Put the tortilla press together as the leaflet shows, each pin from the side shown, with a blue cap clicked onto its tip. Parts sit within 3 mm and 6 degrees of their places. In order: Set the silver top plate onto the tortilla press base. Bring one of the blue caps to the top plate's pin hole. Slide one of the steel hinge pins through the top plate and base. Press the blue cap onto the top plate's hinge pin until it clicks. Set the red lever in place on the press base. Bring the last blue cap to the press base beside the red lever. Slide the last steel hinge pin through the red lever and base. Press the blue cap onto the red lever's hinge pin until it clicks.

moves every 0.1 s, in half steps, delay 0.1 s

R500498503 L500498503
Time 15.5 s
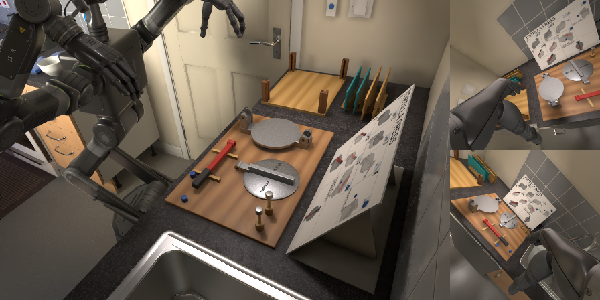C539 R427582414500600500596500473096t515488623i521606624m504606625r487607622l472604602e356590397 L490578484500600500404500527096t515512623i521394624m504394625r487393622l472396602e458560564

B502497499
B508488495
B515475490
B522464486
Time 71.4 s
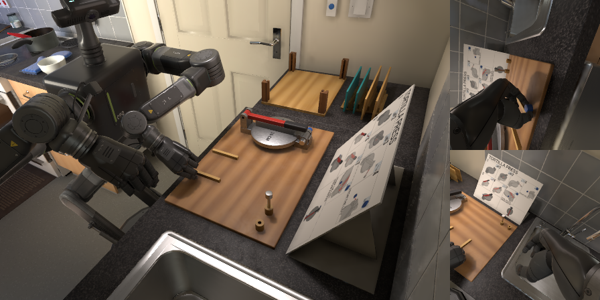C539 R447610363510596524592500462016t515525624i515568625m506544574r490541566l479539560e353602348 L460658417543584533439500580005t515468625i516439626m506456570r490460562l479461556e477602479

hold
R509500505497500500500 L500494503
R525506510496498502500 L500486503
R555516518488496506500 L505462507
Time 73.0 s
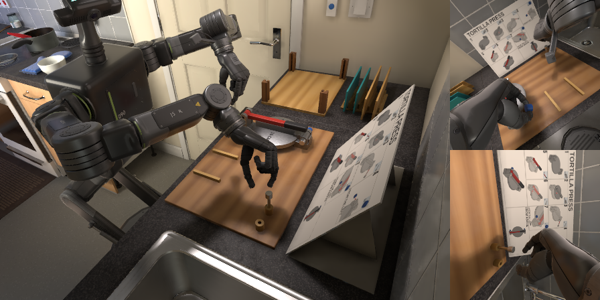C539 R512634380498575434600501497016t515525624i515568625m506544574r490541566l479539560e422589366 L495621461471595485421486560005t515467625i516439626m506456567r490458559l478460554e492598553

R510508500491496498500 L576548606449470552500t501493498
L566570591451474546500t501492498
L555590572457478538500t501493498i501507498
R498498499 L537588547469484526500t501492498
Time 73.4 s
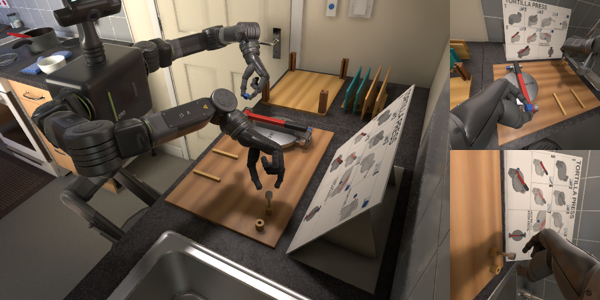C539 R514636380500571429600500500016t515525624i515568625m506544574r490541566l479539560e426591369 L509631481449568447417477551005t515468625i516440626m506456565r490458558l478459552e477615582

L519574525482490516500
L505546509492494507500i501508498r499500499
Lt501492498
L497502498500500500500t501494498i501506498
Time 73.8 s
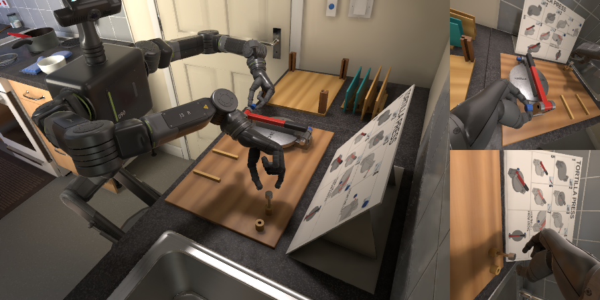C539 R515636380500571429600500500016t515525624i515568625m506544574r490541566l479539560e426591369 L513644485446555436416474548005t515467625i516439626m506456565r490458558l478459552e470621590

Lt501495499i501505499m500500501r500501501l501501501
Lm500500502r500501502l501501502
hold
Li500506498m500500502r500500502
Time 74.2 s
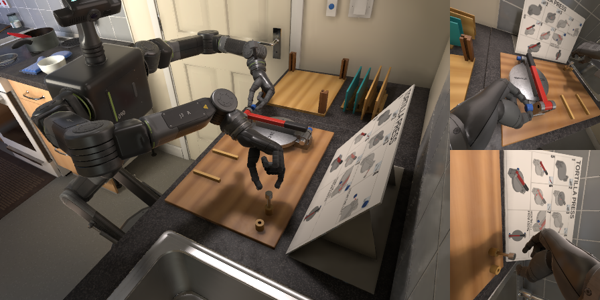C539 R514636380500571429600500500016t515525624i515568625m506544574r490541566l479539560e426591369 L513644485446555436416474548005t516467625i516439626m506456566r490459559l478460553e470621590

R495498496 L497496498
R494498495 L495496496
L495496496
R497498498
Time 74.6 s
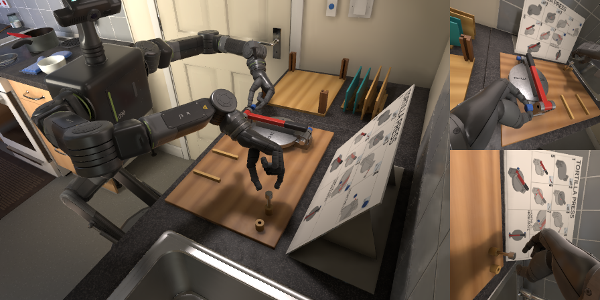C539 R514636380500571429600500500016t515525624i515568625m506544574r490541566l479539560e425591369 L513644485446555436416474548005t516468625i515439626m507456568r490458560l479460554e470621590

hold
hold
R498506499
R500514497
R500526497
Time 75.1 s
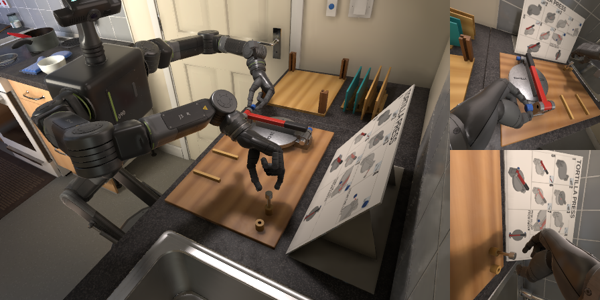C539 R514637380500571429600500500016t515525624i515568625m506544574r490541566l479539560e425591369 L513644485446555436416474548005t516468625i515439626m507456568r490458560l479460554e470621589

R498530496e504510501
R497526498 Le500496500
R497516500
hold
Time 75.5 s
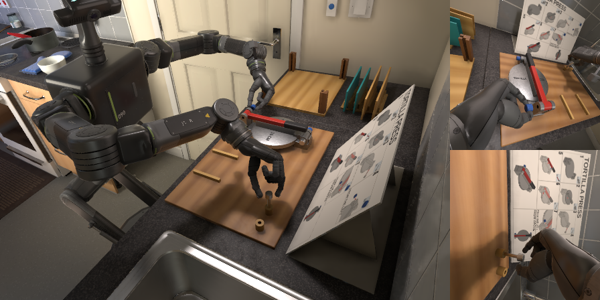C539 R515642379500571429600500500016t515525624i515568625m506544574r490541566l479539560e426593369 L513644485446555436416474548005t516468625i515439626m507456568r490458560l479460554e470621589

R496504499
hold
hold
Rt500506500i499497500
hold
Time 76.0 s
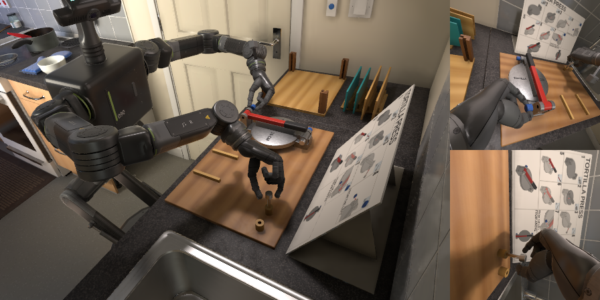C539 R514644380500571429600500500016t515525624i515568625m506544574r490541566l479539560e426594369 L513644485446555436416474548005t516468625i515439626m507456568r490458560l479460554e470621590

Ri500496500
Rt500505500i500496500
Rt500505500i500496500
Ri500496500 Lt500494498i501505499l500500501
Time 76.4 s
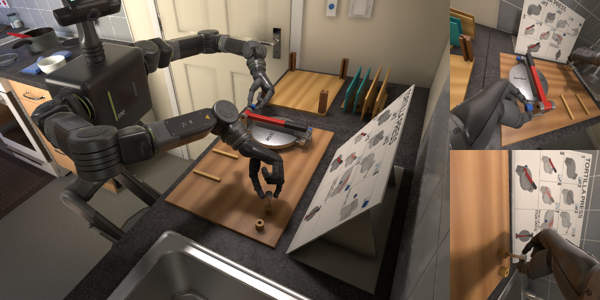C539 R514644380500571429600500500007t515532625i515564625m506544574r490541566l479539560e426594369 L513644485446555436416474548005t516468625i515439626m507456568r490458560l479460554e470621590

Rt500501500i500499500
Rt501508497i501491497m500500499r500500499l500500499
Rt502518494i503483494m500500497r500500497l500500497
Rt503524490i504477491l501500497
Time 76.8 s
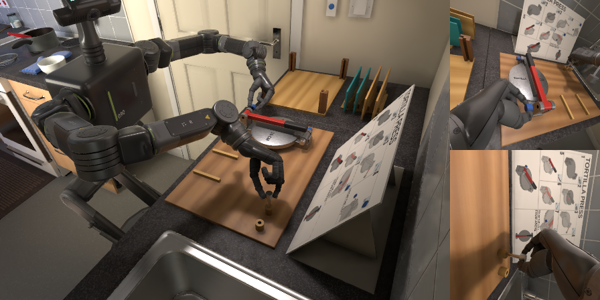C539 R514643379500571429600500500005t515533625i515563625m506544574r490541566l479539559e426594369 L513644485446555436416474548005t515467624i516439626m507456568r490458560l478460555e470621590

Rm500500497r500500497l501501497
Rm500500497r500500497l501501497
Rm500500497
Rm500500497r500500497l500500498
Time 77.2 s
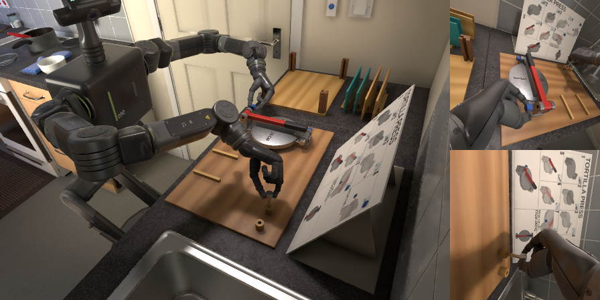C539 R514644379500571429600500500003t515535624i515562625m506544570r490540562l479540555e426594369 L513644485446555436416474548005t515467624i516439626m507456568r490458560l478460555e470621590

Rm500500497r500500497l500500498
R498496499
R498488499i504477491m500500497r500501497l500501498
R497480500
R497466500m500500497
